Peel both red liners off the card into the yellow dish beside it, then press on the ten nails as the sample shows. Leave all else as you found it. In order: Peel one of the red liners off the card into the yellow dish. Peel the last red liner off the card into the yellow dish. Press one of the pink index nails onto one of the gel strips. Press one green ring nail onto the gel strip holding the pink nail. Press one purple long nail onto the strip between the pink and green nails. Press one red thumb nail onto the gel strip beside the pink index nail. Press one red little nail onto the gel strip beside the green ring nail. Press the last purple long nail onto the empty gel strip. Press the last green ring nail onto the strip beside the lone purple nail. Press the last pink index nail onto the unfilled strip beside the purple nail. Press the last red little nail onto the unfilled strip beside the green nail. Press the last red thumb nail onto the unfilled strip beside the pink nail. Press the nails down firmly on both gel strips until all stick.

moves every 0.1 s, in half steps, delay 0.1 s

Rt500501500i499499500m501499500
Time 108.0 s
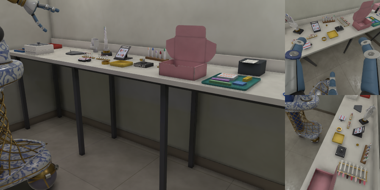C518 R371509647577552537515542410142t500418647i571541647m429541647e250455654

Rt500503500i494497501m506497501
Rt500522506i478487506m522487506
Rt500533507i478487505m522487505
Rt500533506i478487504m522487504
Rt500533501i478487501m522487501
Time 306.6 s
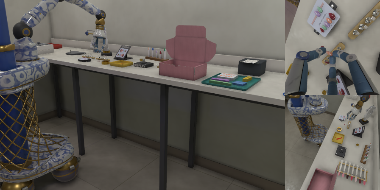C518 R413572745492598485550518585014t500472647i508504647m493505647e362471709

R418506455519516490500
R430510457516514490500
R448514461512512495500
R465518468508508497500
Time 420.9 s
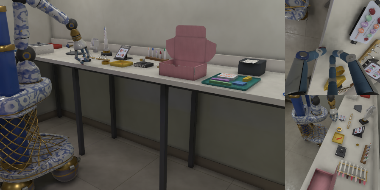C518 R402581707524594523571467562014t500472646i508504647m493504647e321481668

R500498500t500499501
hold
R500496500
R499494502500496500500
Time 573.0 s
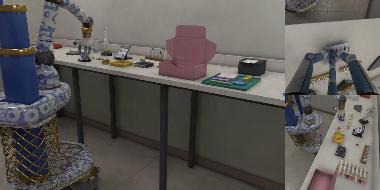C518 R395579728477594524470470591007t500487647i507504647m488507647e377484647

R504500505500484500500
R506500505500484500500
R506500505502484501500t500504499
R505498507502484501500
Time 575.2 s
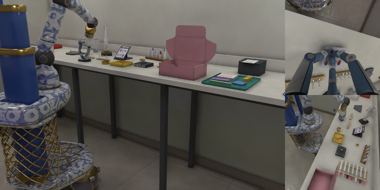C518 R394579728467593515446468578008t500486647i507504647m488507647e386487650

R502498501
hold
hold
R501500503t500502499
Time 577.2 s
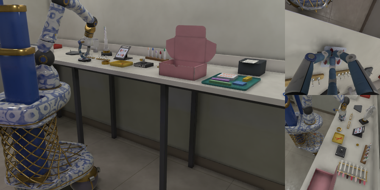C518 R394578728468593516446468578006t500488647i507504647m488507647e385486649

R500494500
R500492500
R500492500
R500492500
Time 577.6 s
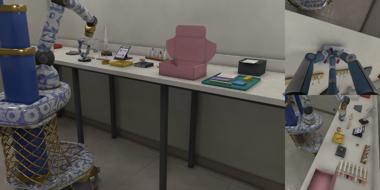C518 R394576728468593516446468578006t500488647i507504647m488507647e384486649

R500492500
R500492500
R500492500
R500492500
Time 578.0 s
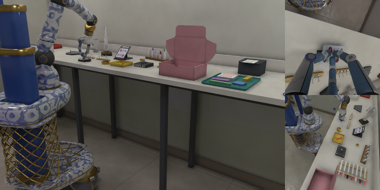C518 R394575728468593516446468578006t500488647i507504647m488507647e384486649

R500494500
R500496500
hold
hold
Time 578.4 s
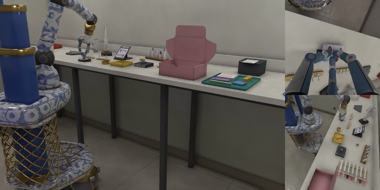C518 R394574728468593516446468578007t500488647i507504647m488507647e383485649

hold
hold
Ri501500500m499501500
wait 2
Ri501501500m499501500
hold
Ri501501500
Rm499500500
Ri501500500
Rm499500500
Ri501500500m499501500
Ri501501500
Rm499501500
Ri501501500
R500500500500504496500
R500502500499508493500i501501500
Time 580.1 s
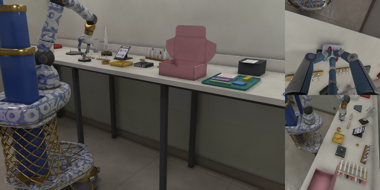C518 R394574728468593516446468578011t500488647i510506647m485509647e383485649

R497504501500510491500
R497506501500510491500i501500500
R497504501501508489500i501500500
R499504502501508489500
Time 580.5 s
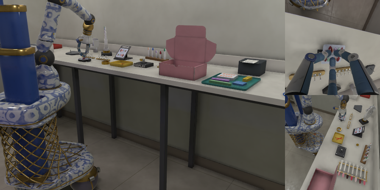C518 R394575728475595518450472582012t500488647i511506647m485509647e378484648

R497504501500510491500
R497504501500510491500
R497504501498510490500
R499504502498510490500
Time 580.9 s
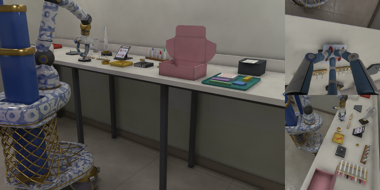C518 R394576728483597519453475585012t500488647i511506647m485509647e374483648

R499504502500510491500
R497504501501510489500
R497504501501510489500
R496502503500508491500
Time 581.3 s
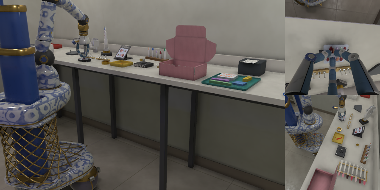C518 R394577729492598520458478588012t500488647i511506647m485509647e370482647

R499502502
R500500500501502498500
hold
hold
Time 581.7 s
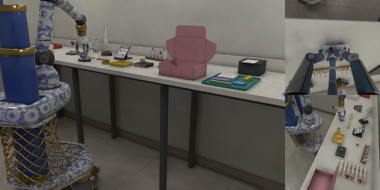C518 R393577729496598521460479589012t500488647i511506647m485509647e369482647

hold
R500502500
hold
R500502500
hold
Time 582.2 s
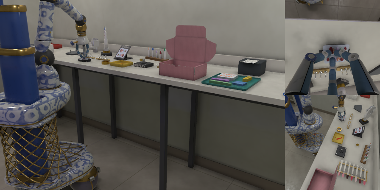C518 R393578729496598521460479589012t500488647i511506647m485509647e369482647

R500502500
hold
R500502500
hold
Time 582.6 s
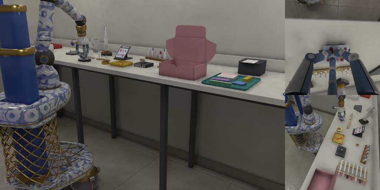C518 R393578729496598521460479589012t500488647i511506647m485509647e369482647

R498502499
hold
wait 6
R500502500
hold
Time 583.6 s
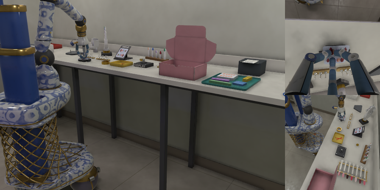C518 R393579729496598521460479589012t500488647i511506647m485509647e369482647

hold
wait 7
R502502501
hold
hold
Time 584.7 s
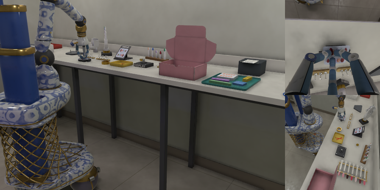C518 R393579729496598521460479589012t500488647i511506647m485509647e370482647

hold
hold
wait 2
R500500500498502499500
R502500501
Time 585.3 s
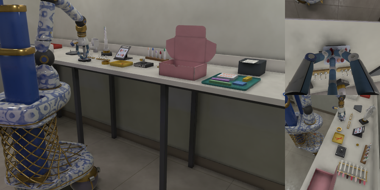C518 R393579729496598520461480590012t500488647i511506647m485509647e370482648

R502500501500504500500
R502500501
R501502503499504502500
R503502504
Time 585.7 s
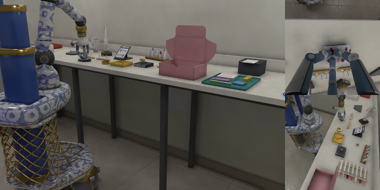C518 R394579729496598520463480591012t500488647i511506647m485509647e371482648

R502500501500502500500
hold
R500500500
hold
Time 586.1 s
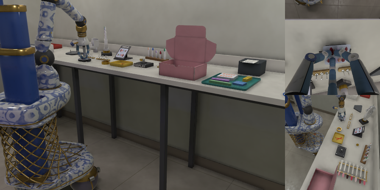C518 R394579730496598520464480591012t500488646i511506647m485509647e371483648

hold
R500500500498502499500
R502500501499506497500
R502500501499506497500
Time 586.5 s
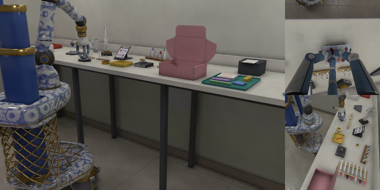C518 R394579730498598520465481592012t500488646i511506647m485509647e371483648

R500500500499506497500
R499502502496506498500
R499500502497506496500
hold
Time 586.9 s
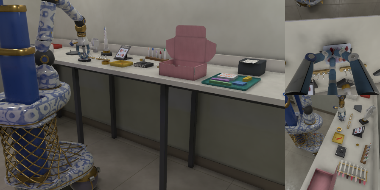C518 R394579730500598518469483593012t500488646i511506647m485509647e371483649

R500500500500502500500
hold
hold
hold
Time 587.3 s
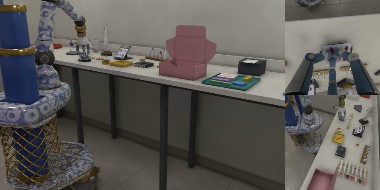C518 R394579730500598518470483594012t500488646i511506647m485509647e371483649

hold
hold
R500502500
hold
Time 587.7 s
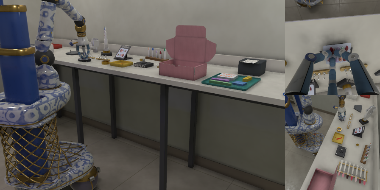C518 R394580730500598518470483594012t500489646i511506647m485509647e371483649

hold
hold
hold
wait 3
R498502499500494500500
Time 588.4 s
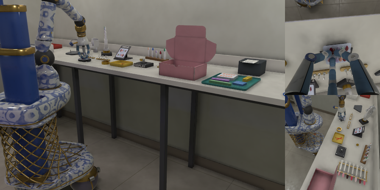C518 R394580730500598518470483594011t500489646i511506647m485509647e371483649

R498502499502490501500
R498500499502488501500
R498500499501490503500
R500502500499494502500
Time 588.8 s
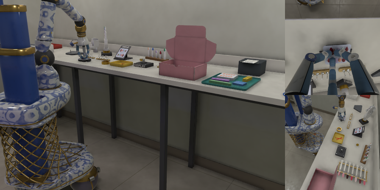C518 R394580730498598519463482591011t500489646i511506647m485509647e371483648

R500502500500498500500
R500500500
hold
hold
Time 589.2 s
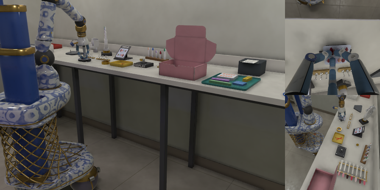C518 R394580730498598519462482591011t500489646i511506647m485509647e371483648

hold
hold
Ri499499500
hold
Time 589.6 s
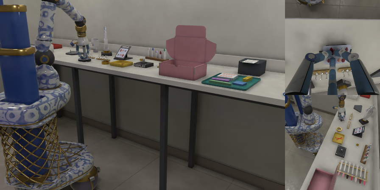C518 R394580730498598519462482591011t500489646i511506647m485509647e371483648

hold
Ri499499500
hold
Ri499499500
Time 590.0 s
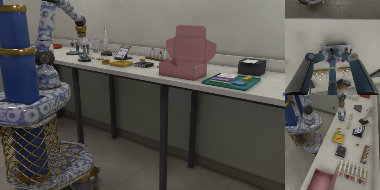C518 R394580730498598519462482591010t500489646i510506647m485509647e371483648

hold
Ri499500500
Ri498500500
hold
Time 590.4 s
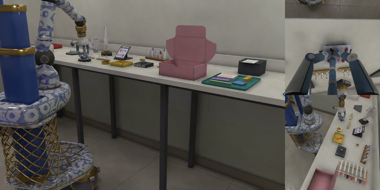C518 R394580730498598519462482591010t500489646i509506647m485509647e371483648

Ri498499500
Ri499499500
Ri501499500
Ri502499500
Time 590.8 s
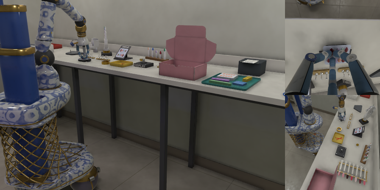C518 R394580730498598519462482591009t500489646i508506647m485509647e371483648

hold
hold
hold
Ri499500499
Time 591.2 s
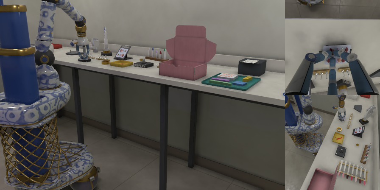C518 R394580730498598519462482591010t500489646i510505647m485509647e371483648

hold
hold
hold
R502500501501502503500
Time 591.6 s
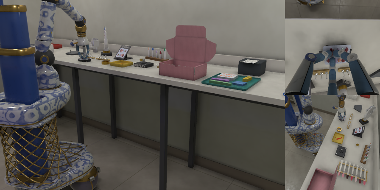C518 R394580730498598519462482591010t500489646i509505646m485509647e371483648

R503500499503504504500
R503500499504506505500
R503500499504506505500
R503500499504506505500
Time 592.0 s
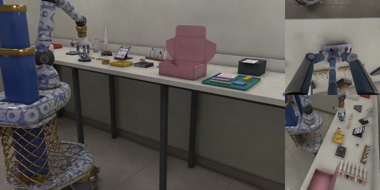C518 R394579730496598521466479592010t500489646i509505646m485509647e371482648

R503500499504506505500
R503500499504506505500
R503500499503506504500
R500500500501504503500
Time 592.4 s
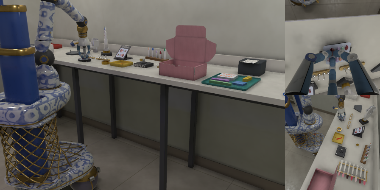C518 R395579730494597524471475592010t500489646i509505646m485509647e370482647

hold
hold
hold
hold
R500502500500494500500
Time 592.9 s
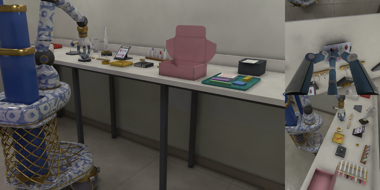C518 R395579730494597524471475593010t500489646i509505646m485509647e370482647

R500502500500490500500
R500502500500490500500
R498500499500490500500
R498500499500488500500
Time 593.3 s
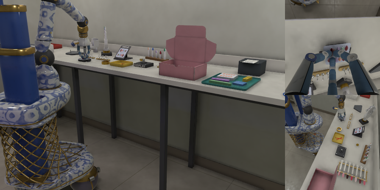C518 R395579729492597523465475590009t500489646i509505646m485509647e371482647

R500502500500488500500
hold
hold
Rt500499500i499499500
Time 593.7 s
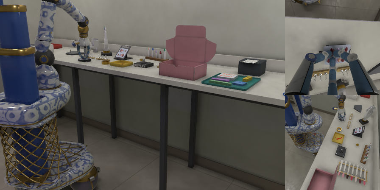C518 R394579729491597523460475588009t500490646i509505646m485509647e372483647

hold
hold
hold
hold
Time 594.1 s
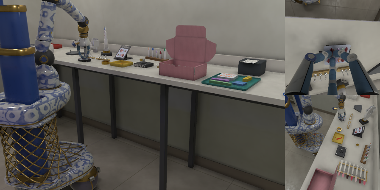C518 R394580729491597523460475588009t500489646i508505647m485509647e372483648

Ri499499500
hold
hold
hold
hold
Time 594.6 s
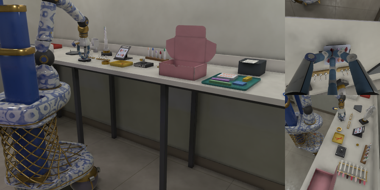C518 R394579729491597523460475588009t500489646i508505647m485509647e372483648

hold
hold
hold
hold
